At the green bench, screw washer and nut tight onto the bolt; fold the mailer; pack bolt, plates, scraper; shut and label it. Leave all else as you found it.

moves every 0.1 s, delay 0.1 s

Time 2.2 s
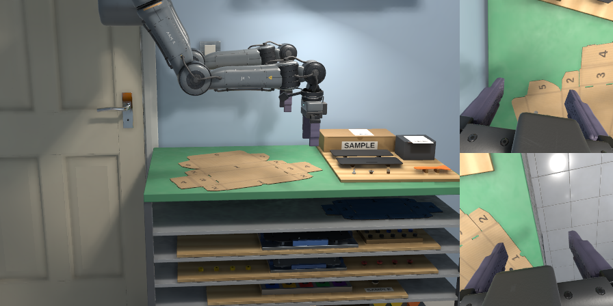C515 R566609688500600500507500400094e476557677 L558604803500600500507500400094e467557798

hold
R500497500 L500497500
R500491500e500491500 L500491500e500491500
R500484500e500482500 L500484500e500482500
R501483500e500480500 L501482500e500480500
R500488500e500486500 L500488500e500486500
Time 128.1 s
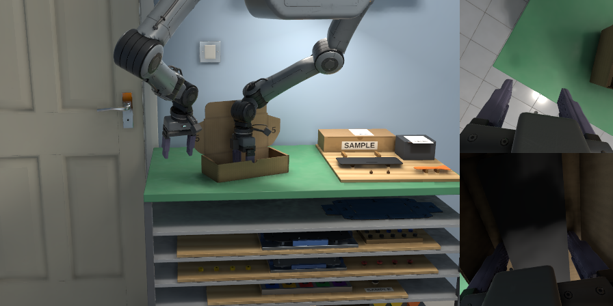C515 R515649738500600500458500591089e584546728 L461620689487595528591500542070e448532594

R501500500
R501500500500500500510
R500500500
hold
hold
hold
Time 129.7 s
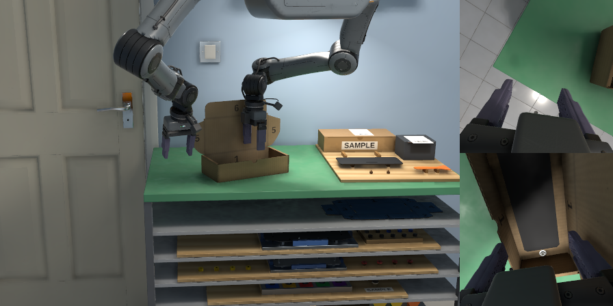C515 R527626743500600500458500591094e598547731 L461620689487595528591500542070e448532594

R548497518
R548497519e543487513
R547498519e543482516
R547497520
R547497518
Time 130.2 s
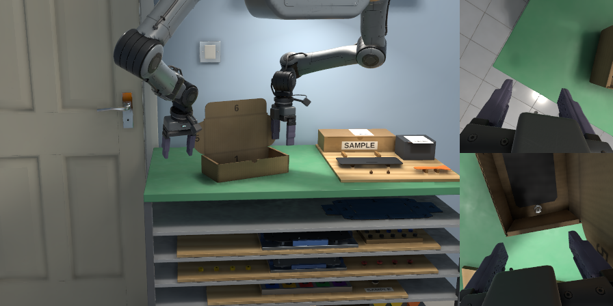C515 R553625753500600500458500591094e621542736 L461620689487595528591500542070e448532594

R548498518
R550498518
R551497518
R551497515
R550498511500501500500
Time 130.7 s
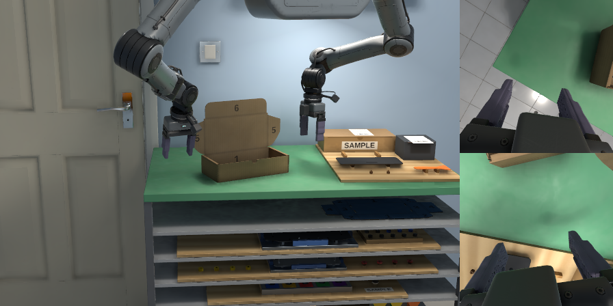C515 R581623763500600500458500591094e644533736 L461620689487595528591500542070e448532594

R548499504500506500500
R545499499500512500500
R544500493500516500500
R544501489500519500500e530480482
R546503485500520500500
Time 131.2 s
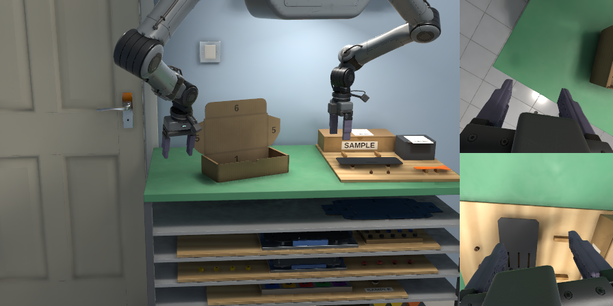C515 R606623763500600500476500597094e662521730 L461620689487595528591500542070e448532594

R548506483500518500500
R545513484500510500500
R537518487500503500500
R521513492
R507504498
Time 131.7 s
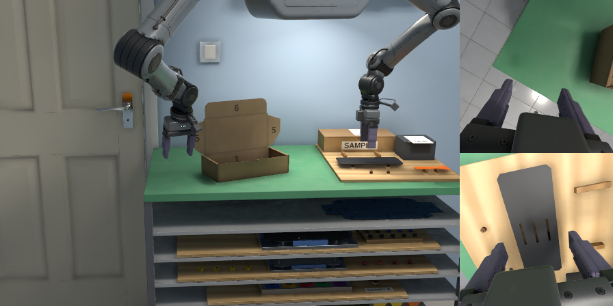C515 R629629754500600500497500600094e675509722 L461620689487595528591500542070e448532594

R501500500
hold
hold
hold
R500514500
R500527500
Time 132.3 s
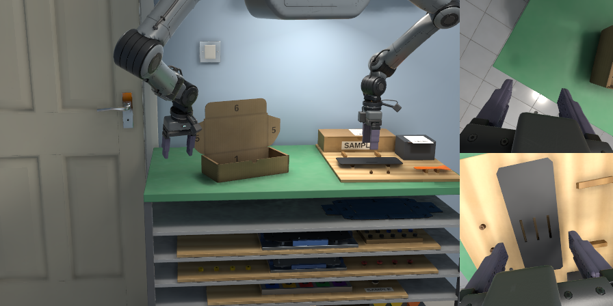C515 R630629754500600500497500600094e675509722 L461620689487595528591500542070e448532594

R500527499
R501521499
R501517500
R500515500
R500509501
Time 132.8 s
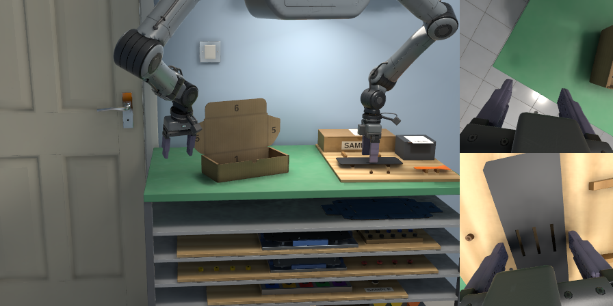C515 R630642754500600500497500600094e671518720 L461620689487595528591500542070e448532594

hold
hold
hold
R500500499500501500495
hold
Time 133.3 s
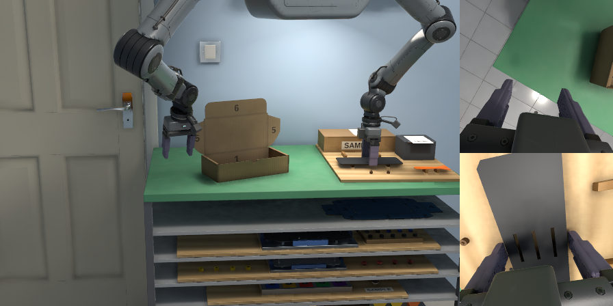C515 R630644754500600500497500600094e670520720 L461620689487595528591500542070e448532594

hold
hold
hold
R500500500500500500495
hold
